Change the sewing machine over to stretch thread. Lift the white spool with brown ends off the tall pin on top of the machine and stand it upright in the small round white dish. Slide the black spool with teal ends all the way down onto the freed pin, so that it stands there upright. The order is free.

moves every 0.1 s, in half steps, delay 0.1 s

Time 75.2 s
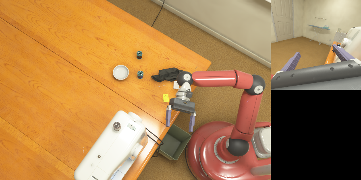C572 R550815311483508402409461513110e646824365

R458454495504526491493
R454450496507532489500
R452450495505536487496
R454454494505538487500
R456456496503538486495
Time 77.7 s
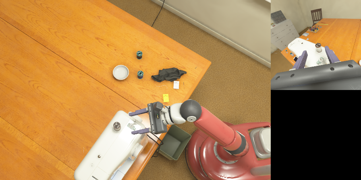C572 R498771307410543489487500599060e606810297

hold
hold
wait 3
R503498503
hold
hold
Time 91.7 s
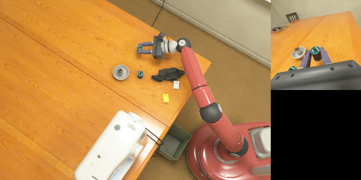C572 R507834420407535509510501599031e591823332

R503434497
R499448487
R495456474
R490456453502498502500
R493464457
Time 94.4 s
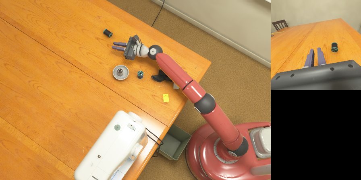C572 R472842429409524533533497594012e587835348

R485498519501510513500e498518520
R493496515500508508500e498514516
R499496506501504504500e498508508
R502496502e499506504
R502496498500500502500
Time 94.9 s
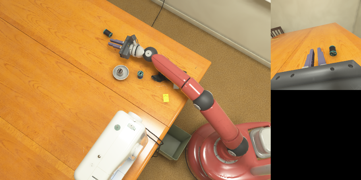C572 R469842433410518540540500592012e587837351

hold
hold
R493502505502502500540
R483506511502502502540
R477512513501502504540
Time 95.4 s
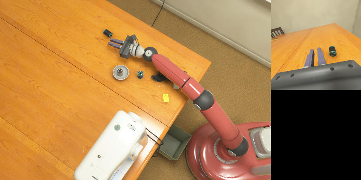C572 R469842433410517540541500591015e586838351

R480512516503502505540
R483516513503504505540
R485518511503504505540
R490516508503502505538
R494514507501502504500
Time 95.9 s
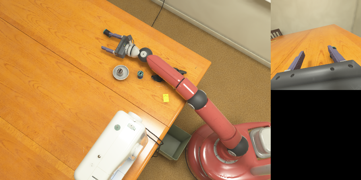C572 R463847437411513543543500590094e581848355

R497510503501502504500
R498506500
hold
R502500498
hold
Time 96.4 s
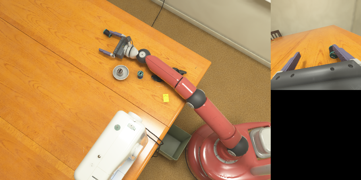C572 R461849438411511544544500590110e581849356

hold
hold
R502500498
R502502498
R502504498
R502504498
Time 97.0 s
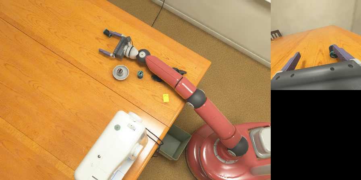C572 R461850438411511544544500590110e581849357

hold
R502502498500500498500
hold
hold
hold
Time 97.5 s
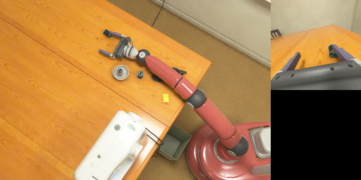C572 R461851438411511544544499590110e581850357

R501500496
R501500494498500500500
R504500491
R506500491497500497500
R511500488495500493500
R514502485494500490500
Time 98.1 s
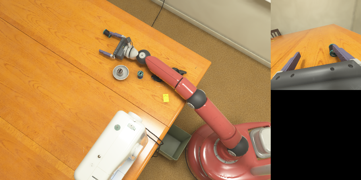C572 R462851437411514544544499590110e581848355

R518502484494500490500
R522500484494500489500
R520498482494500489500
R520496482494500489500
R520496486494500490500
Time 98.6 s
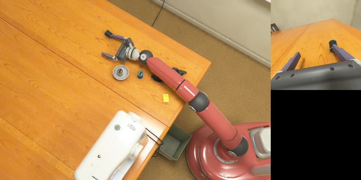C572 R466852433413525543544500590110e582841349

R517498489496500491500
R512498490497500493500
R508496493
R505496497
hold
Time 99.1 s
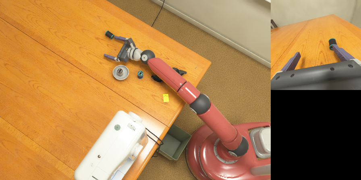C572 R469852431414530542544500590110e582838347

hold
R500492500
R497486503502500502500
R492484508503500507500
R489484514506500511500
R484490517507500514500
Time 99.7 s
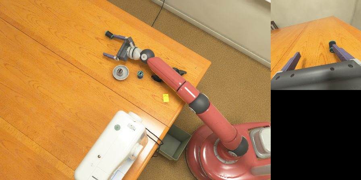C572 R467850433414527542544500590110e582840348

R482494518507500516500
R482498518507500516500
R484500517507500514500
R489502512506500510500
R494504507503500507500
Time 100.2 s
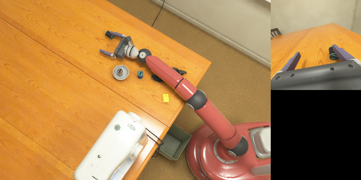C572 R462850438411513544544500590110e580848355

R500504502
R502504498
R503504497
R502502498
hold
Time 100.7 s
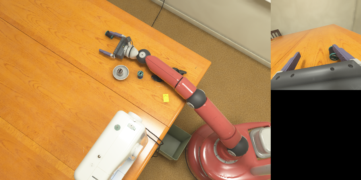C572 R462851438411512544544500590110e581849356

hold
hold
R505500497
R507500495498500498500
R511500494497500495500
R512500490497500495500
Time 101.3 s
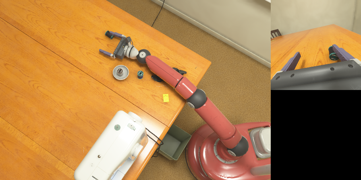C572 R462851438411512544544500590110e581849356

R515500487495500493500
R518500484496500491500
R521500480494500489500
R527500481492500488500
R527498479492500488500
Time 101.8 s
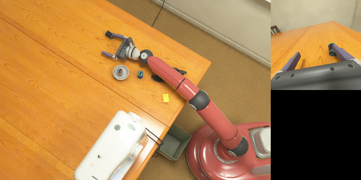C572 R466851435412520543544499590110e583842352

R529494480492500488500
R528496477493500486500
R528498477495500487500
R527498479495500487500
R527498481494500489500
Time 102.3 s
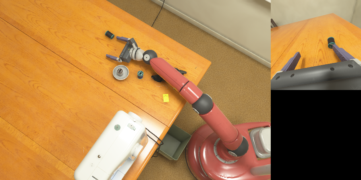C572 R473852429415534541544500590110e585833344

R522498482494500489500
R520498486496500491500
R515498489497500493500
R512498490
R508498493
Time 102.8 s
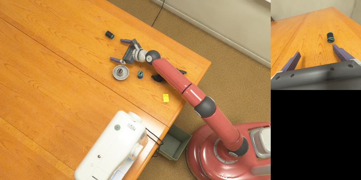C572 R477852426418542540544500590110e587830340

hold
hold
hold
R497500512502504502500
R489506543505512507500e486528528
R483510578510520512500e482550551
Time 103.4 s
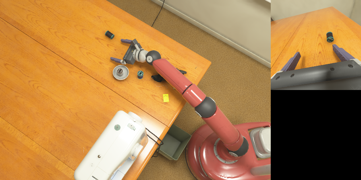C572 R477852427419541542545499589110e587830340

R487506597512524519500e484558562
R496496583510520519500e488552553
R502492548505512513500e495530532
R503492515
hold
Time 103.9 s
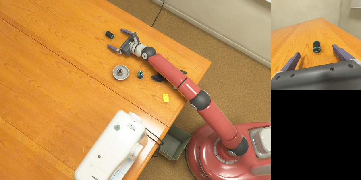C572 R475853446422528556559500581110e584841352

hold
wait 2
R497500503502500502460
R490500508503500505460
R487502512505502505460
R487500512505502505460
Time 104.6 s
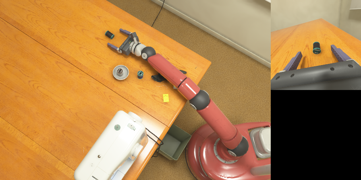C572 R474853446422526556559500581092e583843353

R488498510503500505463
R490498508503500505500
hold
hold
hold
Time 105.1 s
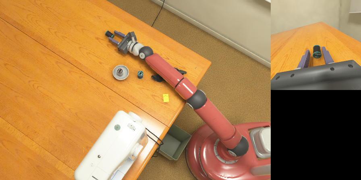C572 R471852449421521558559500581041e580849355

hold
R500510502
R500512502498500498500e502508509
Re505508513
R499510504
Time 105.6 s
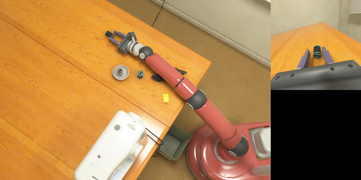C572 R471852448421521558559500581041e581849356

R501502504e508504512
Re506502510
hold
hold
R502498498
